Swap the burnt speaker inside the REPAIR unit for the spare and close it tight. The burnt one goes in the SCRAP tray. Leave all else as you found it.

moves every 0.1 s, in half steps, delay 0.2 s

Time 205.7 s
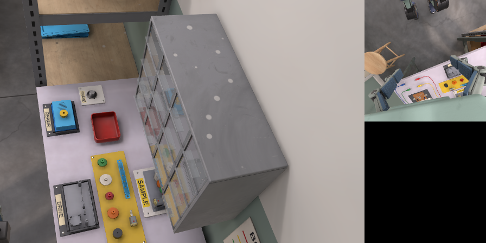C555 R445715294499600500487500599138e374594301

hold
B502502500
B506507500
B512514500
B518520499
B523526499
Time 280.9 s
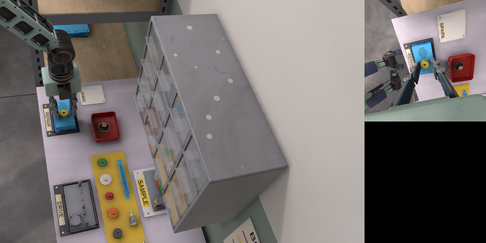C555 R462752411500600500584500554033e409615386

R500500500499384498500
R500500500499384498500
R500500500500384500500
R500500500498384501500
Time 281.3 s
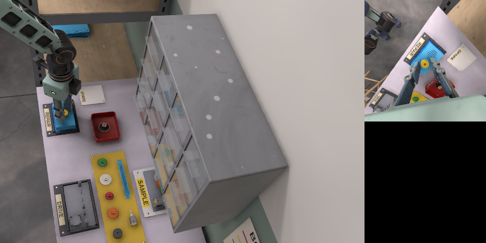C555 R462752411501600500511500599033e415615378

R500500500498384501500
R500500500500384500500
R502500499500386500500
R500500500500386500500
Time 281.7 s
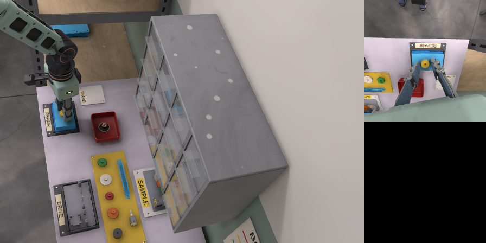C555 R462752411500600500429500570033e420615371

R500500500500384500500
R500500500499384498500
R500500500499384498500
R498500501498384501500
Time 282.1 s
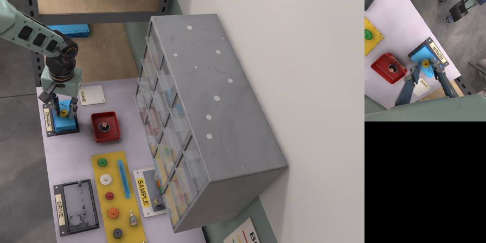C555 R462752411500600500401500490033e425617363

R500500500500384500500
R500500500500384500500
R499500498499384498500
R500502500499386498500
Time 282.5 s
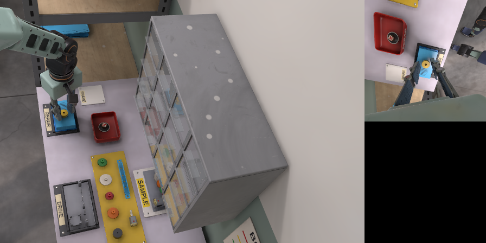C555 R462752411500600500437500422033e429620357

R500500500500384500500e526528463
R500500500500382500500
R502500499500384500500
R500500500499394498466
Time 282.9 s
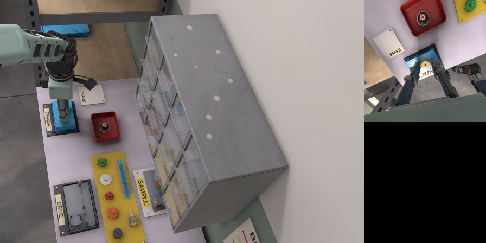C555 R462752411500600500521500402033e435625350

R500502500499434498500
R498502501500478500500
R500500500
hold
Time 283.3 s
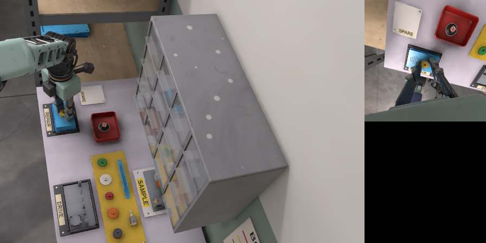C555 R461752411500600500575500434023e438630344

hold
hold
hold
R502500499500550500500
R502500499500598500500
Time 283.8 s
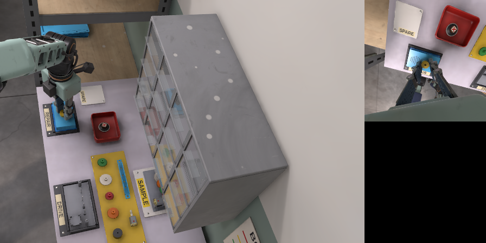C555 R462752411500600500575500434023e438630344

R500500500500614500500
R500500500500616500500
R500500500501616502500e482480527
R500500500501618502500
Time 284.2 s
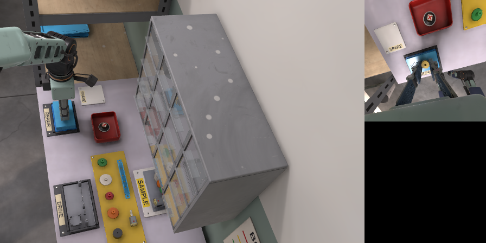C555 R462752411500600500514500401023e435625349

R501502502500618500500
R501502502500616500500
R501500502502616499500
R501500502502616499500
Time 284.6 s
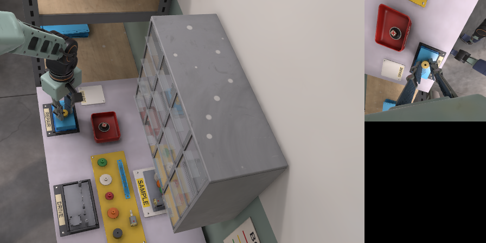C555 R462752411499600499424499435023e429620358

R501500502502616499500
R503500501502618499500
R503500501500616500500
R503500501500616500500
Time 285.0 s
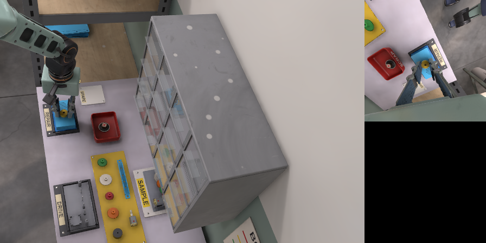C555 R461752411499600500402499519023e424617365

R503502501499616498500
R503502501499614498500
R503502501502616499500
R503502501502616499500
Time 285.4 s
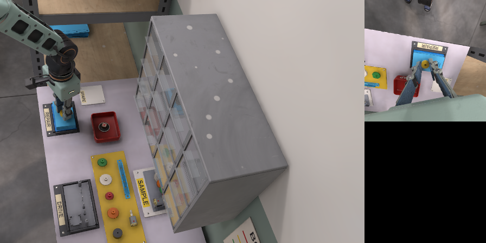C555 R461752411499600500453500588023e419615373

R504502500500616500500
R504502500500618500500
R504502498501616497500
R504502498501616497500
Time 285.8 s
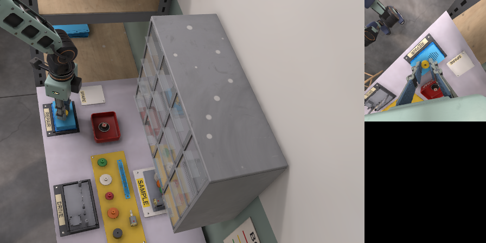C555 R461752411499600500539501592023e413615381

R504502498500616500500
R504502498500618500500
R502504499499618498500
R502504499499616498500
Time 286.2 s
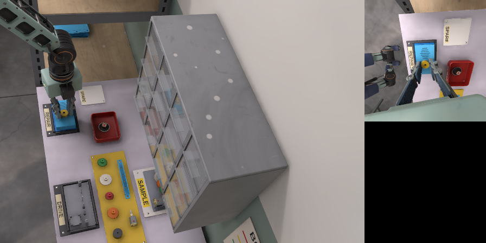C555 R462752411499600500596501527023e408616388

R501504497500616500500
R501502497500616500500
R501504497500616500500
R500504500498608501511e478516529
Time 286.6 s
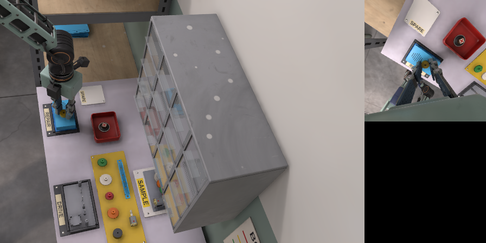C555 R462752411500600501581501442023e402619396

R500504500497566499500
R499502498499524498500
hold
hold
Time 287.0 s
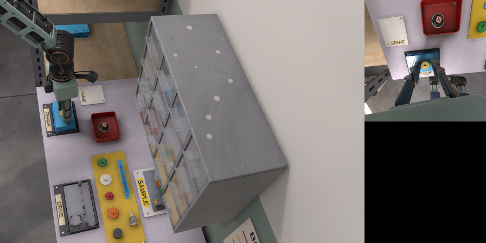C555 R462752411500600500541500409034e399621400

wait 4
R499500498
hold
hold
hold
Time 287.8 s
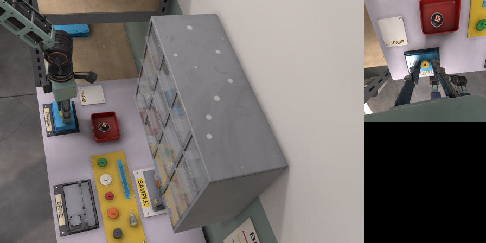C555 R462752411500600500541500409034e399621400

R500500500500450500500
R500500500500400500500
R500500500500384500500
R500500500500384500500
R501500502499384498500
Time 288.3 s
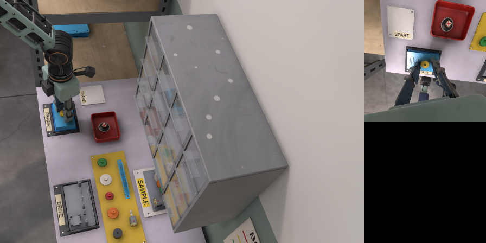C555 R462752410500600500579500439034e403618395

R501498502499382498500
R500500500500382500500
R500500500500386500500
R500498500500386500500
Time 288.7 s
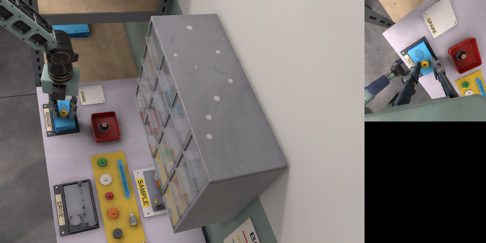C555 R462752411501600500597499524034e408616387

R500498500498384501500
R502500499500384500500
R500502500500384500500
R500500500500386500500
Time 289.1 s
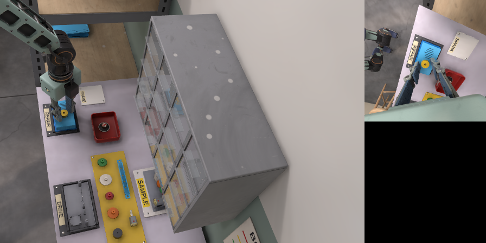C555 R462752411500600500542500591034e414615380

R500500500499384498500
R500500500499384498500
R500500500498384501500
R500500500498384501500
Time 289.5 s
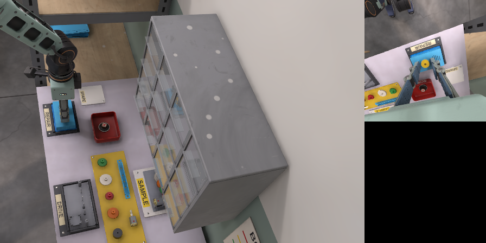C555 R462752411501600500457500590034e419615372

R500500500500386500500
R500500500500386500500
R500500500500384500500
R500500500500384500500
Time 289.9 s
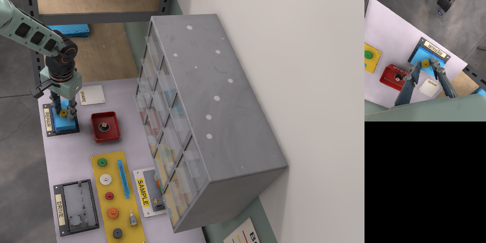C555 R462752411500600500403500523034e424617365

R499500498499384498500
R500500500499384498500
R498502501498384501500
R500500500500384500500
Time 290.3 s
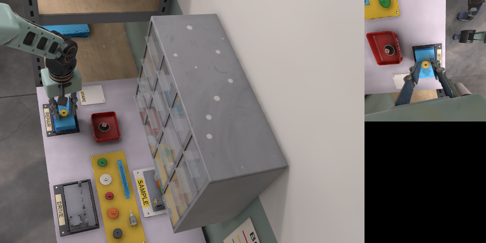C555 R462752411500600500421500439034e429620357

R500500500500384500500
R500500500499382498500
R500502500499384498500e525528465
R499500498500384500500
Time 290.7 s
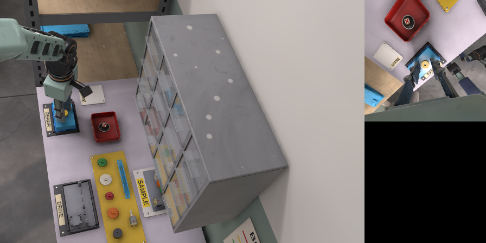C555 R462752411500600500499500400034e434625350

R502500499500394500466
R502500499500434500500
R500500500500478500500
R500500500
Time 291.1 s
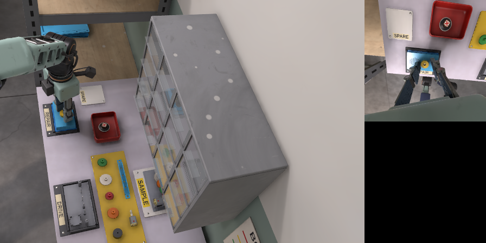C555 R462752411500600500572500431031e439630343

hold
hold
hold
hold
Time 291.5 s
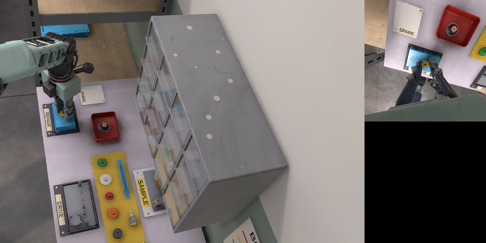C555 R461752411500600500575500434023e439630343

R502500499500550500500
R502502499500600500500
R500502500500616500500
R500502500500616500500
R500502500500616500500
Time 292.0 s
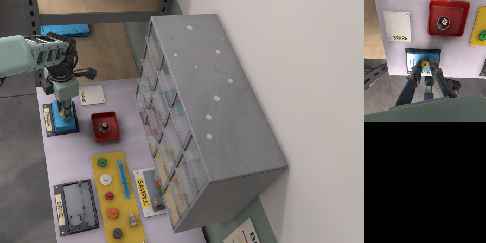C555 R461752411500600500535500406023e436626348

R500502500501618502500
R500502500500616500500
R500502500500616500500
R500500500502616499500
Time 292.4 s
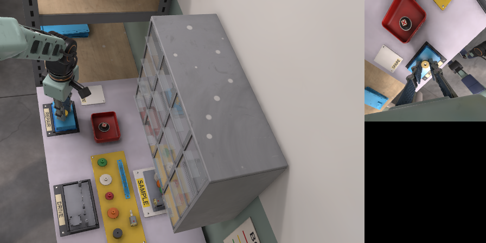C555 R462752411500600500449500414023e431621356

R500500500502616499500
R502500499500616500500
R502500499500616500500
R502500499500616500500
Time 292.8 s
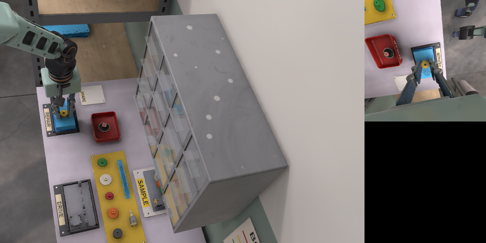C555 R461752411500600500401500485023e425617363

R500500500500614500500
R502502499500616500500
R502502499500616500500
R502502499500618500500
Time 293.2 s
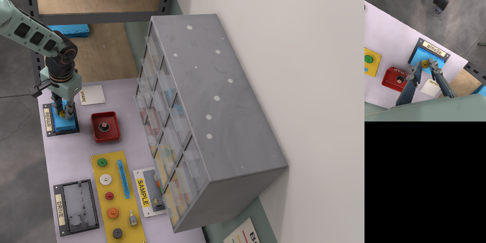C555 R461752411500600500419500559023e421616369

R502502499500616500500
R502502499500616500500
R502502499500618500500e480502528
R502502499500618500500
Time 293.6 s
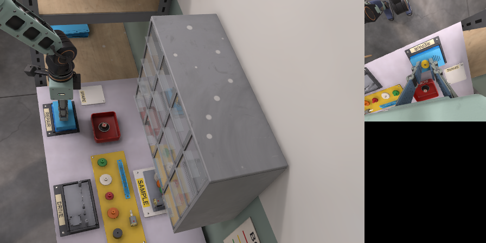C555 R461752411500600500507500600023e414615379

R502502499502616499500
R502502499500614500500
R502502499500616500500
R501502497499618498500
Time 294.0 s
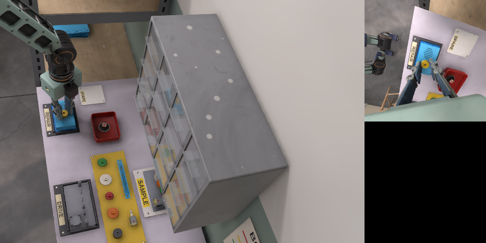C555 R462752411499600500575500566023e411615383

R501502497499616498500
R501502497499616498500
R499504498500616500500
R499504498498618501500
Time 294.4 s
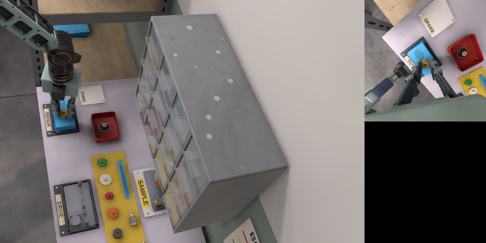C555 R462752411499600501596501472023e404618393

R499504498498608501500
R500502500497568499500
R499502498499526498500
hold
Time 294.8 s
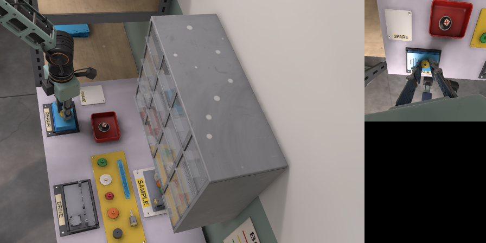C555 R462752411500600501545501411023e399621399

hold
hold
R501502497498512501500
R501502497498520501500e494510514
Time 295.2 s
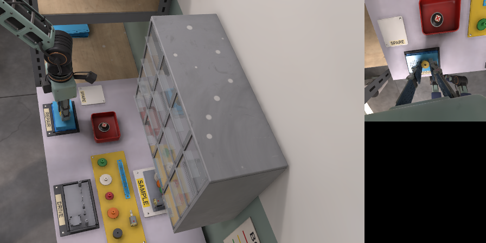C555 R462752411501600501541500409023e399621400

R501502497500516500500e490512516
R501502497500508500500
hold
hold
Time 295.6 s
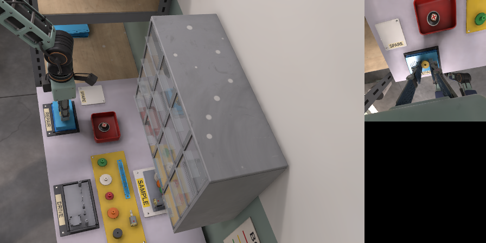C555 R462752411500600501532500405023e398622401

hold
R501502497498502501511
hold
R500502500
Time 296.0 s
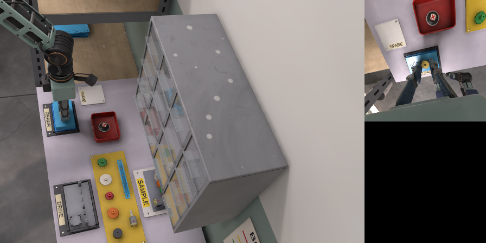C555 R462752411500600500531500405026e398622402

hold
R498500501500476500500
R500500500500432500500
R500500500500404500500
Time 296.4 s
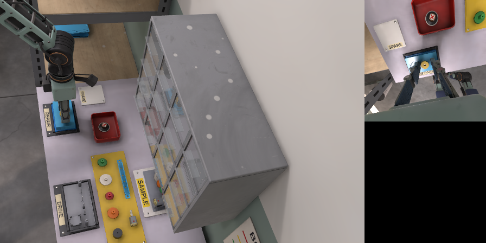C555 R462752411500600500537500407034e398622402

R500498500501394497500
R498498501500394500500
R500498500500394500500
R501500502500394500500
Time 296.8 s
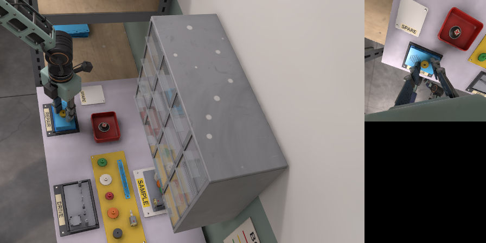C555 R462752410500600500591500460034e402619395

R500500500500394500500
R500500500500392500500
R500500500500394500500
R500498500500396500500
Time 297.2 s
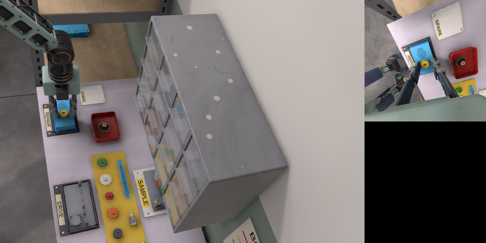C555 R462752410500600500592500540034e408616388

R500498500500394500500
R500500500500394500500
R500500500500394500500
R500500500500394500500
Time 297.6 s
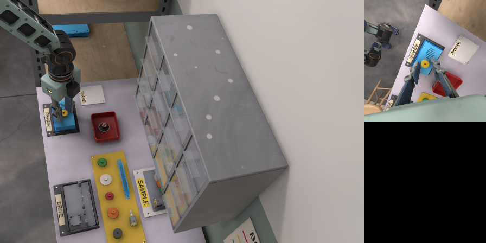C555 R462752410500600500535500594034e412615381

R500500500500394500500
R500500500500420500466
R500500500500462500500
R500500500500492500500
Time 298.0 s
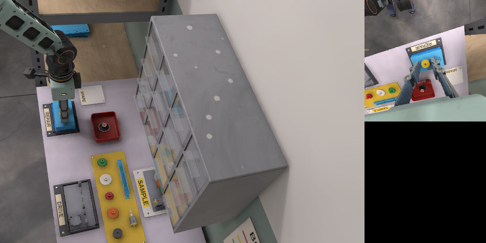C555 R462752410500600500462500593032e417615375

R502500499
hold
hold
hold
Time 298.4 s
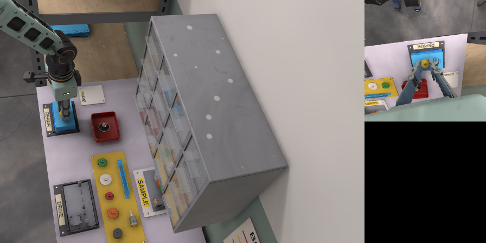C555 R462752411500600500459500591023e417615375

hold
R500502500500544500500
R500502500500588500500
R500502500500602500500
R499502498500604500500
R499502498500604500500
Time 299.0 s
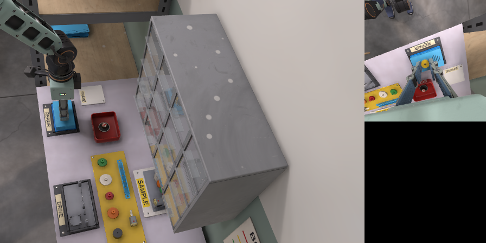C555 R462752411500600500489500599024e415615377

R500502500500604500500
R500502500500604500500
R500502500501604502500
R500500500501602502500
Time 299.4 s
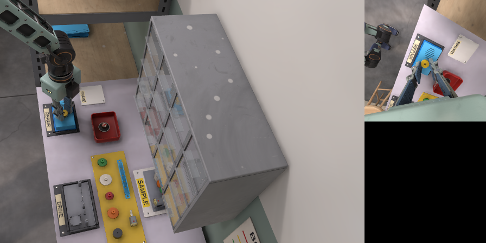C555 R462752410500600500570500571024e409616386

R500500500500604500500
R501500502500604500500
R501502502500602500500
R502502499499602498500
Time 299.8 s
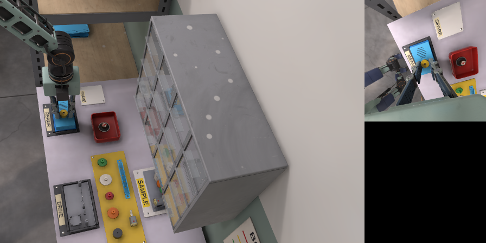C555 R461752410499600500599501510023e406617391

R502502499499604498500
R502502499500604500500
R502502499500596500500
R502500499500562500500
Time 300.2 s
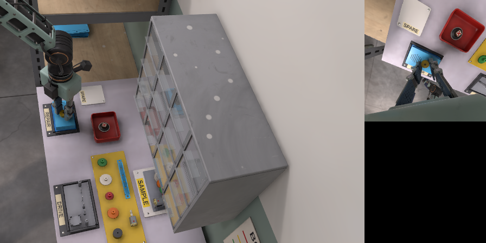C555 R461752411500600500571500430024e400621399

R502500499499524498500
hold
hold
R501500497498502501500
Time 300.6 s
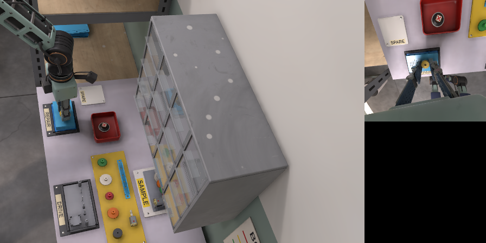C555 R462752411500600500541500409023e398622401

hold
hold
R501500497500512500500
R501502497500520500500
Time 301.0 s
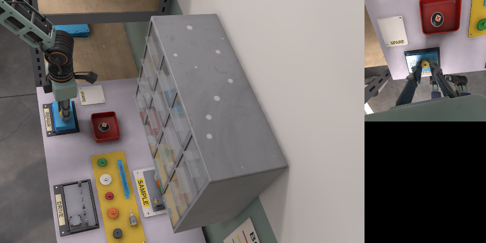C555 R462752411500600500541500409023e398622402

R501502497500516500500
R501502497500508500500
hold
hold
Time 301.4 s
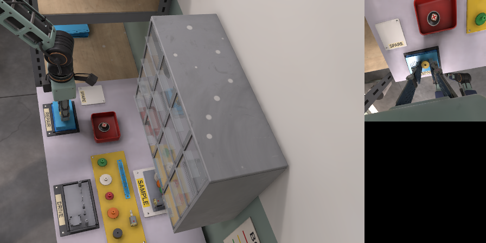C555 R462752411500600501532501405023e397623402

R501500497497502499500
hold
hold
R501500497500500500514
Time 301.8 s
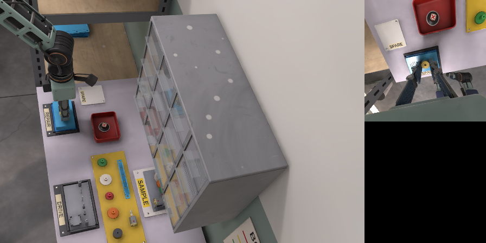C555 R462752411500600500531500405023e397623402

hold
hold
R498502501
R498498501
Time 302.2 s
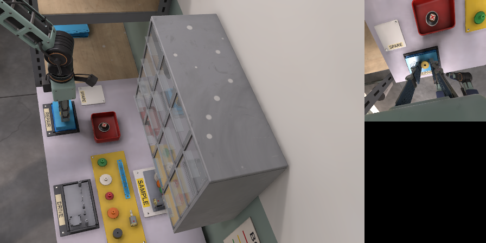C555 R462752410500600500531500405031e397623402

R498484501
R497468499500498500540
R491444495500490500540
R483424488500478500540
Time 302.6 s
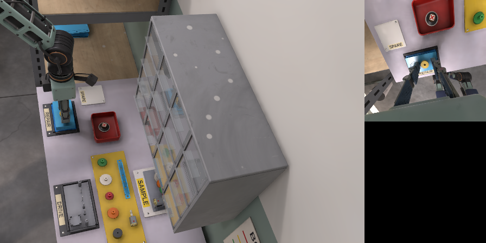C555 R462750410500600500531500405037e396620401

R471422478500460500540
R464436473498450501532
R468454476498456501500
R476470483498468501500
